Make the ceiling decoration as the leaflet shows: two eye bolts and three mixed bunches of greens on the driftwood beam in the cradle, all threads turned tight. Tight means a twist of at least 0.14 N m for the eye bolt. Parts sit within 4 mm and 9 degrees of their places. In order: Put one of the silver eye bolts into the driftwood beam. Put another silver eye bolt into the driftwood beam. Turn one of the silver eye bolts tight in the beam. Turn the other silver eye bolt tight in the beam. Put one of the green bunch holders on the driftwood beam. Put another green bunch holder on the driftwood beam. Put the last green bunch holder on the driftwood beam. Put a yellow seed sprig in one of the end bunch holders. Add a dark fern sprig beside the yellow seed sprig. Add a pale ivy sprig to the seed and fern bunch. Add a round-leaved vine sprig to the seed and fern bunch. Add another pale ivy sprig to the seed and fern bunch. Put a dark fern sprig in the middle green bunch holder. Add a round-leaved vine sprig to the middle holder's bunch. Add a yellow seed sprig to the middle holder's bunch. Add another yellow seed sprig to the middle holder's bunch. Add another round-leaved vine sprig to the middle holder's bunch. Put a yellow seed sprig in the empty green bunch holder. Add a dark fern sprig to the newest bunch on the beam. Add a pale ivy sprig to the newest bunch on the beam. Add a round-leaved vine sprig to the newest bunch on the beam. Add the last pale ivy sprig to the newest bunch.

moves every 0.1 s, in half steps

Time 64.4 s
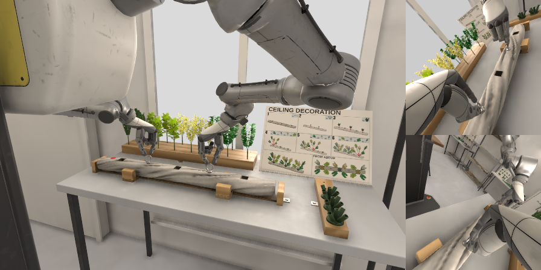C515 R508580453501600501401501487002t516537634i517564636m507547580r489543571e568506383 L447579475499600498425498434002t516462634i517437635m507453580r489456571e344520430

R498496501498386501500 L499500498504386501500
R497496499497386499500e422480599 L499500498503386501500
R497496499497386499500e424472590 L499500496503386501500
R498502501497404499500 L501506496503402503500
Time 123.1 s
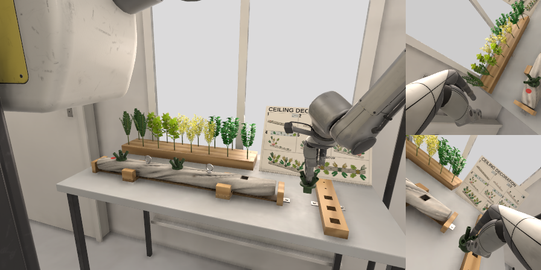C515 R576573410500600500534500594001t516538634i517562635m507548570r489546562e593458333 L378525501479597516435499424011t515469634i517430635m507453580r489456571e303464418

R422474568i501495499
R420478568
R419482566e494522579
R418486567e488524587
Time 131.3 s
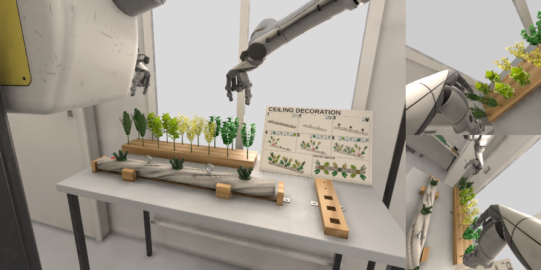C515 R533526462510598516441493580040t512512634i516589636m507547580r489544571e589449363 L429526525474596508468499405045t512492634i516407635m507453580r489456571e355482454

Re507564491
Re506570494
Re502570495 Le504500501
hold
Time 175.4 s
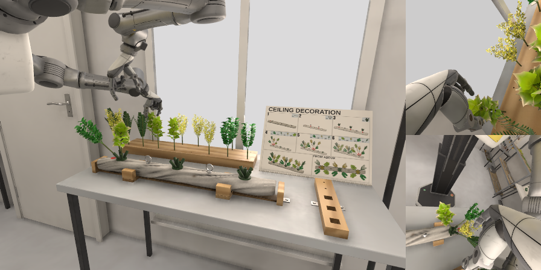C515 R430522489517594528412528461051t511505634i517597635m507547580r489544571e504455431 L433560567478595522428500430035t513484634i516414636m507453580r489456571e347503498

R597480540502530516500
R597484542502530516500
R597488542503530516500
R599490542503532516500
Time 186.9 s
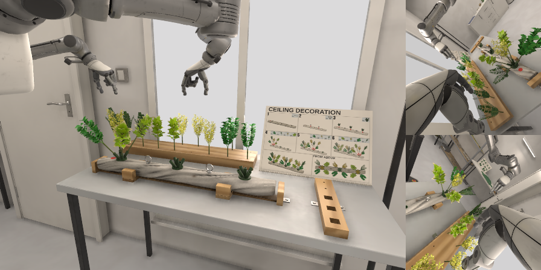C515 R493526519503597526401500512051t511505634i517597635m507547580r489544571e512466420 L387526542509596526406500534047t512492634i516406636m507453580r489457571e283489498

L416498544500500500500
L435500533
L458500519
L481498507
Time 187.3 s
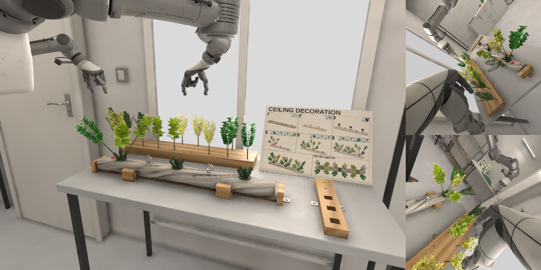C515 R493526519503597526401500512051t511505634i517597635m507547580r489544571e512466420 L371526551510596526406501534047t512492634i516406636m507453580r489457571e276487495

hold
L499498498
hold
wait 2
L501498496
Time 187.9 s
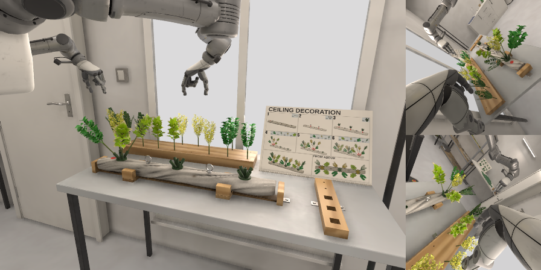C515 R493526519503597526401500512051t511505634i517597635m507547580r489544571e512466420 L370526551509596526406500534047t512492634i516406636m507453580r489457571e275487495

L502498495
hold
hold
hold
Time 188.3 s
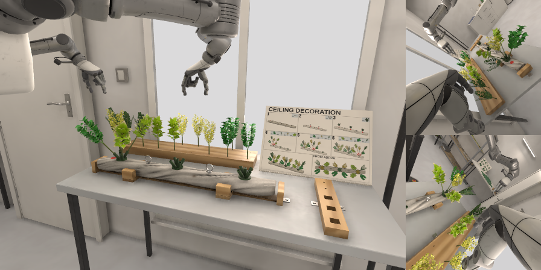C515 R493526519503597526401500512051t511505634i517597635m507547580r489544571e512466420 L370526551509596526406500534047t512492634i516406636m507453580r489457571e275487495

B500498500
B502490500
B504477500
B506464501
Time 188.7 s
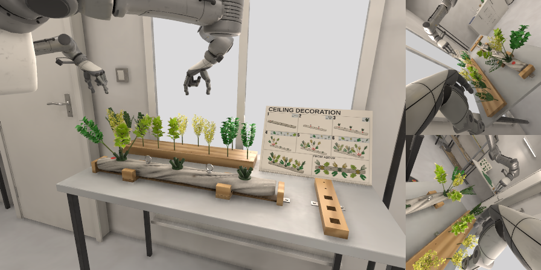C515 R498525518504597526401501512051t511505634i517597635m507547580r489544571e516466419 L375526550510596525406501534047t512492634i516406636m507453580r489457571e280487494

B507453501
B509444500
B510438500
B510436501
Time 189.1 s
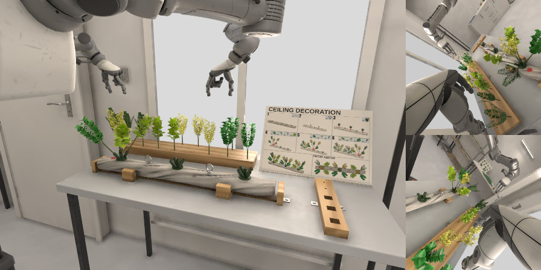C515 R523526511503597526401500512051t511505634i517597635m507547580r489544571e538466413 L400526543509596526406500534047t512492634i516406636m507453580r489457571e302487488

L496498499 B510436501
B509439500
B508445500
B507454500
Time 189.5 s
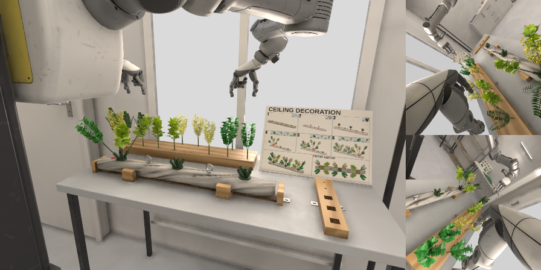C515 R544526506503597526401500511051t511505634i517597635m507547580r489544571e563466407 L422526538509596526406500533047t512492634i516406636m507453580r489457571e326487481

B506464500
B504476500
B502489500
hold
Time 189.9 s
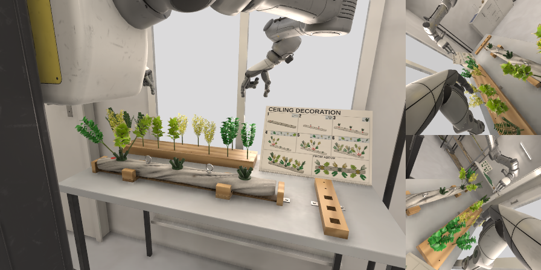C515 R556526503503597526401500511051t511505634i517597635m507547580r489544571e574466404 L433526535509596526406500533047t512492634i516406636m507453580r489457571e337487478

hold
hold
hold
hold
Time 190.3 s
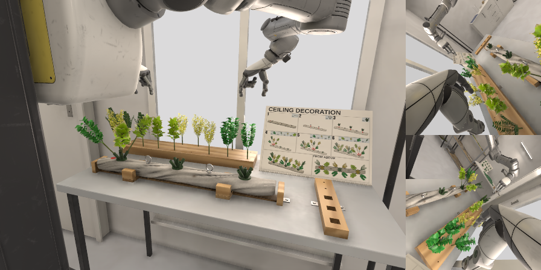C515 R554525504503597526401500511051t511505634i517597635m507547580r489544571e574466404 L431526535509596526406500533047t512492634i516406636m507453580r489457571e337487479

L496502501
R499498496 L482510508
L463524521
L449538530
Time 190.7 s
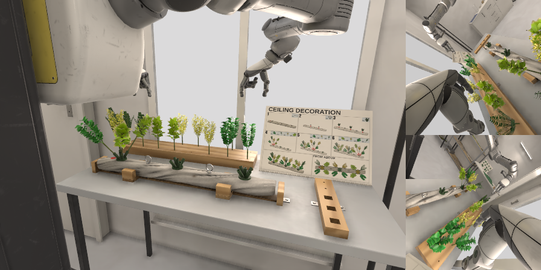C515 R555526503503597526401500511051t511505634i517597635m507547580r489544571e574466404 L427530539509596525406500534047t512492634i516406636m507453580r489457571e336487478

L439548536
L435552538
L435556538
L438558534
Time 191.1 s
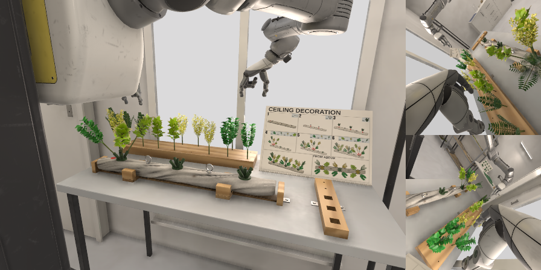C515 R554526503503597526401500511051t511505634i517597635m507547580r489544571e574466404 L413541547510596525406501534047t512492634i516406636m507453580r489457571e334491475

L444560528
L451562524503500501500
L467564514
L481564507
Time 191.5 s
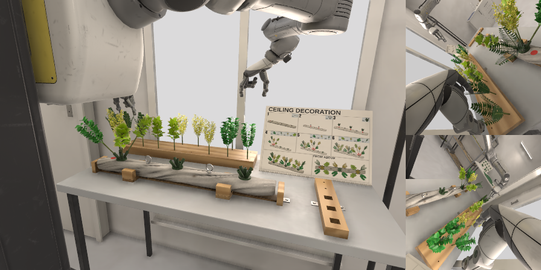C515 R554526503503597526401500511051t511505634i517597635m507547580r489544571e574466404 L404555552510596526406500534047t512492634i516406636m507453580r489457571e335496474

L492560501
L497552497
L501536496
L501522497
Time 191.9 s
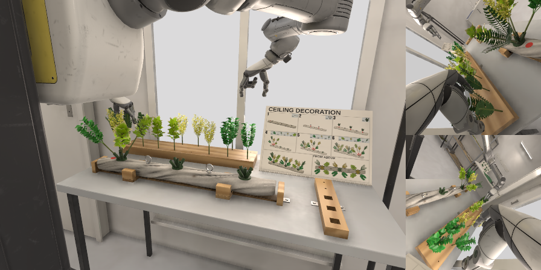C515 R554526503503597526401500511051t511505634i517597635m507547580r489544571e574466404 L403565552509596526406500534047t512492634i516406636m507453580r489457571e338501473

L499510498e512498509
Le509496507
hold
hold
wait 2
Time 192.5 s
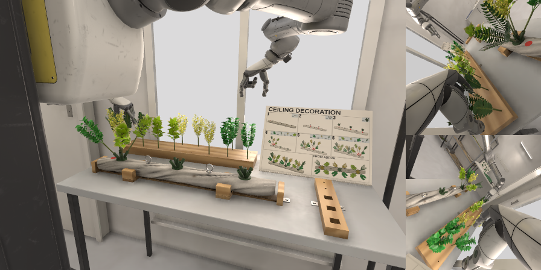C515 R554526503503597526401500511051t511505634i517597635m507547580r489544571e574466404 L403566552509596526406500534047t512492634i516406636m507453580r489457571e338501474

R490506497 Lt500499500i500502500
R478516499 Lt500497500i500504500
R460534501
R444550503 Li500504500
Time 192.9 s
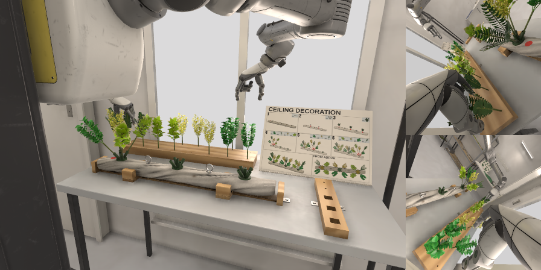C515 R549531504503597526401500512051t511505634i517597635m507547580r489544571e573468405 L403566552509596526406500534042t512490634i516410636m507453580r489457571e338501474

R434562504 Lt500498500i500504500
R434568506e479536520 Lt500498500i500505500
R438572505e476538528 Li500505500
R446570504e476540521 Lt500498500i500505500
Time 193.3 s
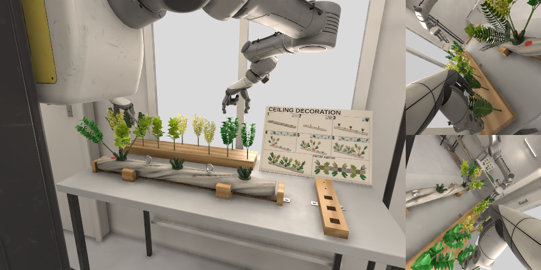C515 R537544506503597526401500511051t511505634i517597635m507547580r489544571e570475408 L403567552509596526406500534039t512488634i516415636m507453580r489457571e338501474

R460570501e475544519 Li500505500
R477568500e475544519 Lt499500500i501503500
R489564498e477542514 Lt500495500i501506499m500500498r500500498
R497558497e479538512 L503496497t500492500i501507499m500500496r500500497
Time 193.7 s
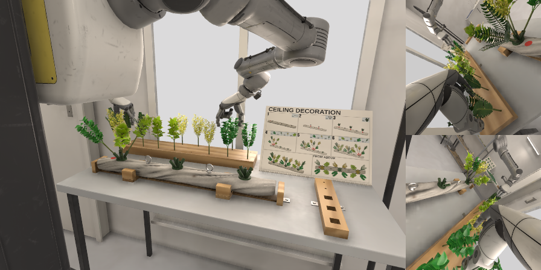C515 R530560506503597526401500511051t511505634i517597635m507547580r489544571e566484411 L403567552509596526406500534037t512489634i517418635m507453579r489457570e338501473

R501540497 L501484497t500491499i500508499r500500497
R501526496 L501470496t500491499m500500497r500500497
R502512495 L501446496t500491499i500508499m500500497r500500497
L502424493t500491499i501509499m500500497r500500497
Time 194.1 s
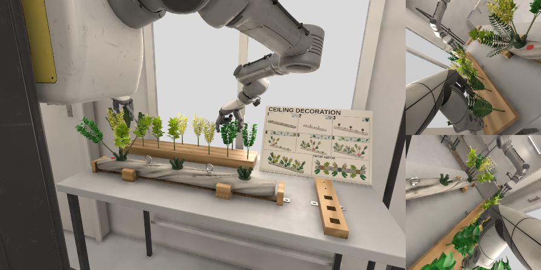C515 R530565507503597526401500511050t511506634i517597635m507547580r489544571e564488412 L403561552509596526406500534035t512487634i516419635m507453575r489457567e336499474

R502498495501502502500 L504406488t500492499m500500497r500499497
L506400481t500492500m500500497r500499497
L509396471t500492500m500500497r500499497
L513396459t500492500m500500497r500499497e475450500
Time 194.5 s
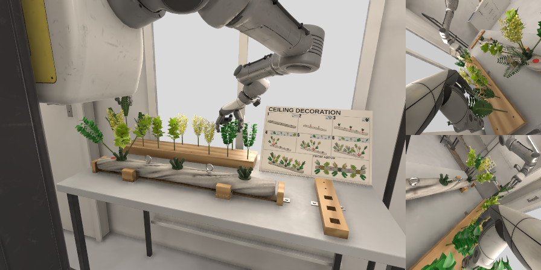C515 R530565507503597526401500512049t511506634i517597635m507547580r489544571e564488411 L405538548509596527406499533034t512486634i516420635m507453570r489455563e330490473

L518398449t500492499m500499497
L522404441498504501500
Rt500498499 L528410435498512501500t500492499r500498499
L533414431499518498500
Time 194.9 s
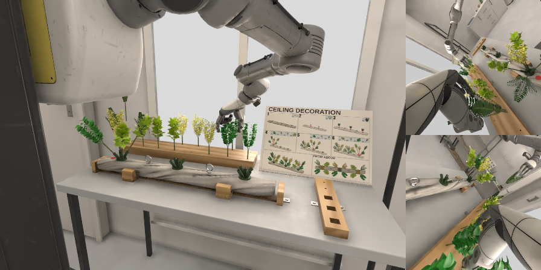C515 R530565506503597526401500512049t511506634i517597635m507547580r489544571e564488411 L410519536510596526408499538034t513486634i516420635m507452568r489454561e324480472

L540420427499524498500
L542426422497530499500
Rt500497500 L549434417498532501500
L555442415498532501500t501490499i501510498
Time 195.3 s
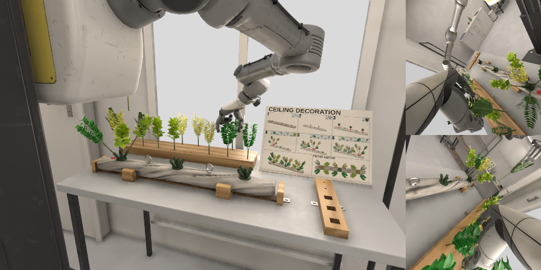C515 R530565506503597526401500512050t511506634i517597635m507547580r489544571e564488411 L419504520515596524417499556034t513486634i516420635m507452568r489453560e325474473

L563452412497534499500t501490499
L567462413497534499500t501490499i501509499e543494532
L571474414497532499500t500491499e550502533
L573484413497532499500t500490499
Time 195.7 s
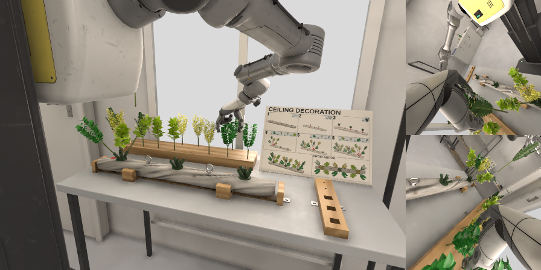C515 R530565506503597526401500512050t511505634i517597635m507547580r489544571e564488411 L431498504519596520431499572033t513485634i517421635m507452568r489453560e331473478

L576496414499532498500t500491499
L578504415500532500500t500491499
L580516419500532500500t500491499
L579526424497532499500t500491499
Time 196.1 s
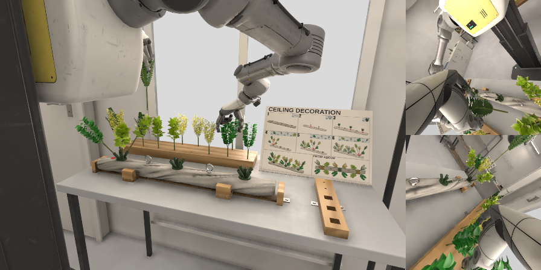C515 R530565506503597526401500512050t511505634i517597635m507547580r489544571e564488411 L447499487523596515449499586032t513485634i517421636m507452568r489453560e346477485

L577538431497532499500t500491499
L577546435500530500500t500491499
L572554439500530500500t500491499
L569562444499528498500t500491499
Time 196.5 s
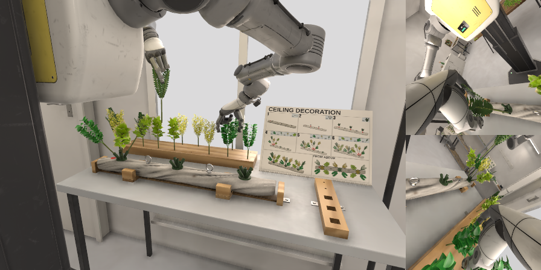C515 R531565506503597526401500512050t511505634i517597635m507547580r489544571e564488411 L465510472526596508472500596032t513484634i517421636m507452568r489453560e364485490

Rt500498500 L564572452499522498500t500491499
L555582457501516497500t500492499
L540586469501508497500t500492499e538550487
L528582477t500492499e523544486
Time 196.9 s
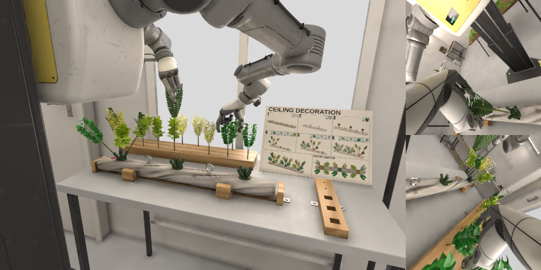C515 R531565506503597526401500512051t511505634i517597635m507547580r489544571e564488411 L476528465527596505482500598032t513485634i517421636m507452568r489453560e376496488

L515562488t500491500
Rt500499500 L504540494500500500500t500491500
hold
L497504497
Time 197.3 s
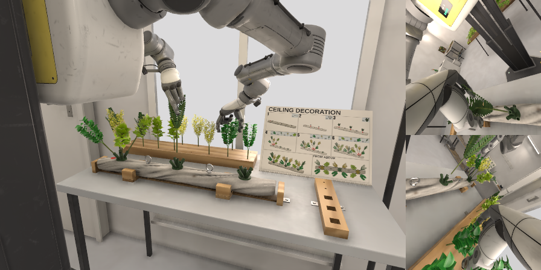C515 R531565506503597526401500512051t511505634i517597635m507547580r489544571e564488411 L477535464527596505482500598032t513484634i517421636m507452568r489453560e378501486

hold
hold
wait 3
L498498501
hold
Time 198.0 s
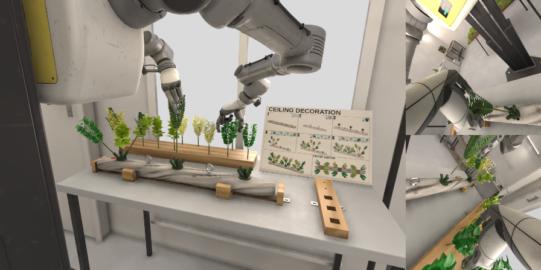C515 R531565506503597526401499512051t511505634i517597635m507547580r489544571e564488411 L477535464527596505482500598032t513484634i517421636m507452568r489453560e377501486

hold
Rt500500501
Rt500501500
Rt501503500i500496500 L501504496
Rt500502499i499494500 L499514492
Rt501503500 L499520492
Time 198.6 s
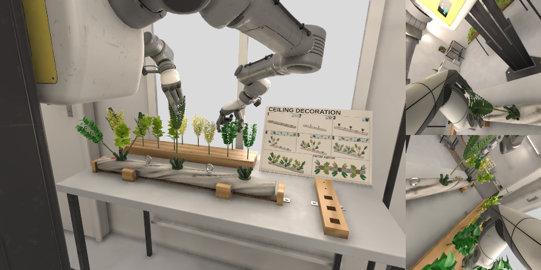C515 R531565506502597526401499512046t512508634i516593635m507547580r489544571e565488411 L477537463527596505482500598032t513484634i517421636m507452568r489453560e378502486

Rt501504500i500494500 L499522496
Ri500495500 L499520498
Rt500503500i500495500 L499520498
Rt500502500i501497500 L499520496
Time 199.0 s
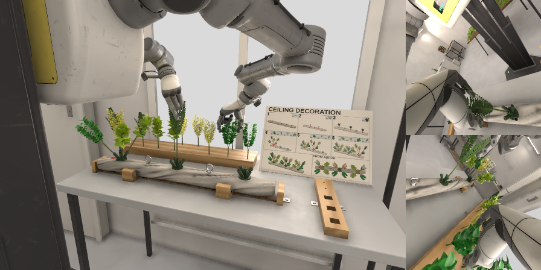C515 R531565506502597526401499512042t512510634i516589635m507547580r489544571e565488411 L477541463527596505482500598032t513484634i517421636m507452568r489453560e377504485

Rt500506500i501493500m500500497r500500497 L497522497
Rt500508500i501492500 L497524499
Rt500508500i500491500m500500496r500500497 L499524498
Rt500508500m500500497r500500497 L499518498502500499500
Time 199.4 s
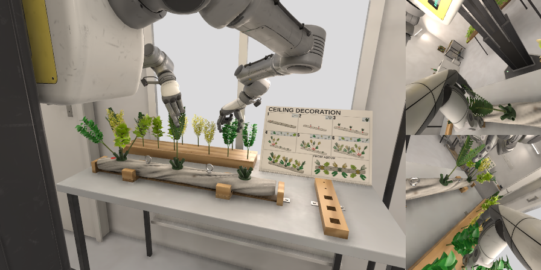C515 R531565506502597526401499512040t512511634i516588636m507547577r489544568e564488411 L477547463527596505482500598032t513484634i517421636m507452568r489453560e377507483

Rt500508499m500500497r500500497 L499508498
Rt500508499m500500497r500500497
Rt500507499m500500497r500501497
Rt500507500i501492499m500500497r500501497
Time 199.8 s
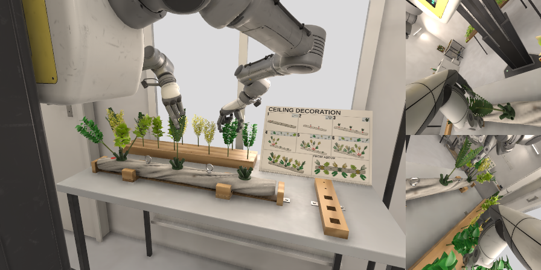C515 R531565506502597526401499512039t512512634i516587636m507547573r489544565e564488411 L477548463527596505482499598032t513484634i517421636m507452568r489453560e377508483

Rt500506500m500500497r500501497
Rt500506500m500500497r500501497
R501498497t500507500m500501498
Rt500507500m500501498r500501499
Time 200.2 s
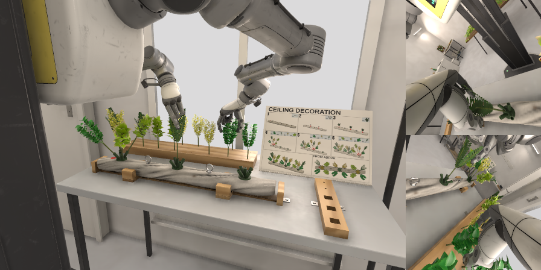C515 R531565506502597526401499512039t512512634i516586635m507547569r489545561e564488411 L477548463527596505482499598032t513484634i517421636m507452568r489453560e377508483

Rt500507500m500501499r500501499
Rt500506500m500501499
Rt500506500
Rt500508499i500492499 Lt500494499i500506499
Rt500508499 Lt500498500i500502500
Rt500508499 Lt500501500i500499500
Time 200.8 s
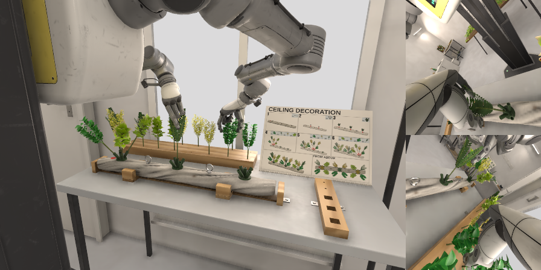C515 R531566506503597526401499512038t512513634i516586635m507548568r489546560e564488411 L477548463527596505482499598032t513485634i516421636m507452568r489453560e377508483

Rt500507500i501492500
Rt500507500 Li500499500
Rt500507500 Lt500501500i500499500
Rt500507499 Lt499503500i500497500
Rt500507499 Lt499506500i500491500m500501504r500501503
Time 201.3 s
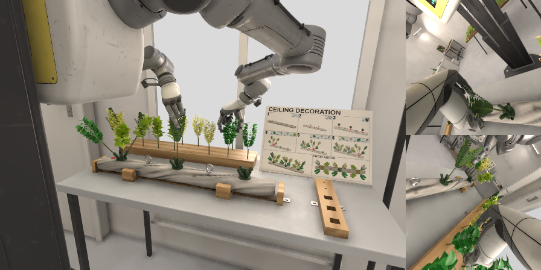C515 R531565506503597526401499512037t512513634i517586636m507549568r489546560e564488411 L477548463527596505482499598035t512487634i516419636m507452568r489453560e377508483

Rt500507499 Lt499508500i500488500m500502507r500503507
Rt499507499 Lt499505500m500502508r500503507
Rt499507500 Lt500502500m500500507r500502507
Rt499507500 Lt500499500m500499505
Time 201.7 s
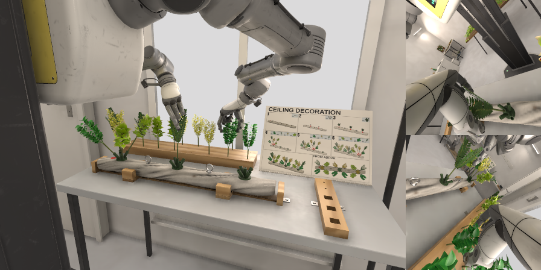C515 R531565506502597526401499512037t513514634i517586636m507548568r489546560e564488411 L477548463527596505482499598048t511494634i516407636m507454576r489456568e377508483

Rt499507500 Lt501498500r500500503
Rt499507499 Lm500500502
Rt499507499
Rt499507499
Rt499506499
Rt499506500
Rt499506500
Rt499507500
Rt500509499i501491499 L499496496
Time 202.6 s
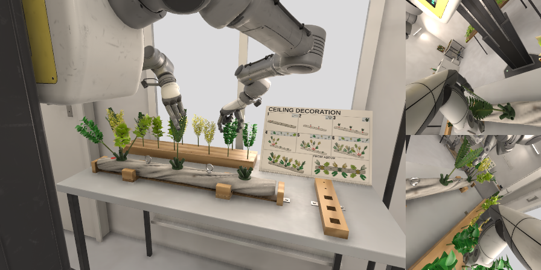C515 R531565506502597526401499512037t513514634i517585636m507548568r489546560e564488411 L477548463527596505482499598046t512492634i516406636m507453580r489456571e377508483

Rt500509499 L499488496
Rt500509499i500491499 L499474498
Rt500508499 L499452504500498500500
R499496496t500508499 L500434513500496500500
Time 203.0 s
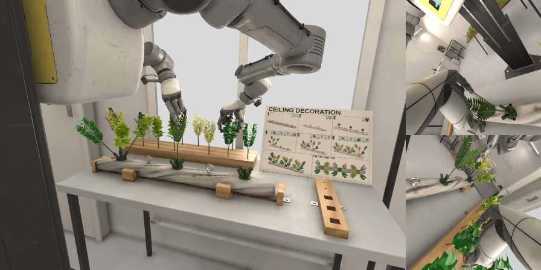C515 R531566506502597526401499512036t513514634i516585635m507549568r489546560e564488411 L477543463527596506482499598046t512492634i516406636m507453580r489456571e377505484

R499486496t500508499i501491499 L503434533500490500500
R499474496t500508499 L505448556500482500500
R499452498t500508499 L508468578498474501500
R495432498499498498500t500508499e509464501 L513484593500470500500
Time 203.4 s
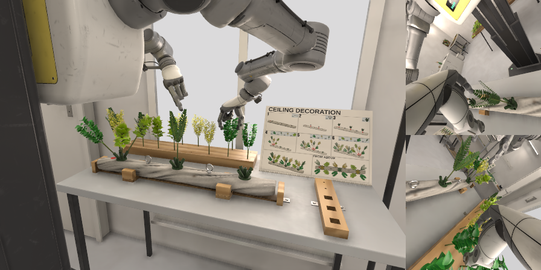C515 R531561506503597526401499512036t513514634i516584635m507549568r489546560e566485410 L479532475526596508470500595046t512492634i516406636m507453580r489456571e377498487

R485416495499494496500t500508499e510452503 L515498598500468500500
R475410488500490494500t500508500e510444505 L517504598500468500500
R460408482499486492500t499509500e506444506 L519510597502468499500
R449410475499482490500t499509500e501446510 L521514596502468499500
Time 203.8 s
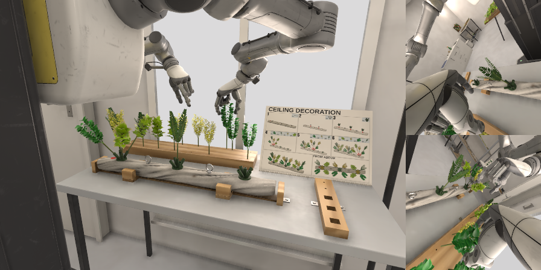C515 R527543504505596526400504506036t513514634i517584635m507549568r489546560e569474410 L483533496523596513449501586046t512492634i516406636m507453580r489456571e379496488

R439414472499480490500t500509499e496448514 L523518596503466501500
R433418471499480490500t499509499e493450515 L525522595503466501500
R429424468498480488500t499509499e488454519 L524528593502466499500
R426426464498480488500t499508499e483454525 L526530593502468499500
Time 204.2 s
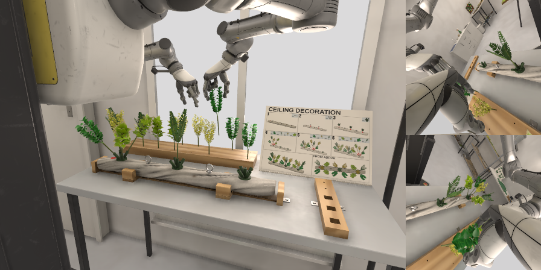C515 R515527499509596527401511493036t513514634i517584635m507549568r489546560e569462411 L487536514519597517432500573046t512492634i516406636m507453580r489456571e385495489

R421430462496480489500t499508499e478452527 L527534590502468499500
R420432460496480489500t499508499 L527536588504468501500
R418436459499480490500t499509499 L527540582504468501500
R417438457499480490500t499509499 L525544572504470501500
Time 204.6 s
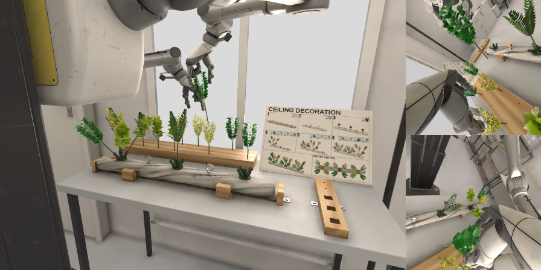C515 R497511491514595528405521477036t513514634i517584635m507549568r489546560e565452416 L493545536513597521416500553046t512492634i516406636m507453580r489456571e397495488

R416444453498478488500t499508499 L520552550504478499500
R413448452498478488500t499508499e456458539 L512558530502486499500
R409456451498480488500t499508499e454458537 L505560513
R408460450498480488500t499508500e448462539 L501556502
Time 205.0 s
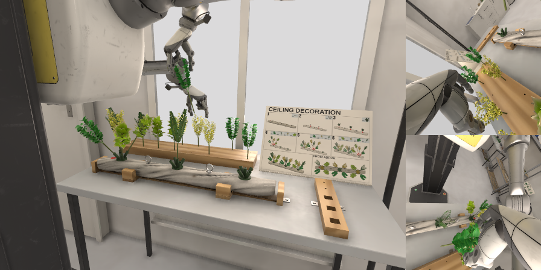C515 R480501481518594529412529463036t513514634i517584635m507549568r489546560e557442423 L496557544511597522410500544046t512492634i516406636m507453580r489456571e408496485

R409470445499480490500t499508500e447470537 L498544494
R409478441499480490500t499509500e442474539 L498526494
R411494438496480489500t499509499e438480541 L498512494
R412508437498480488500t499509499e434490542
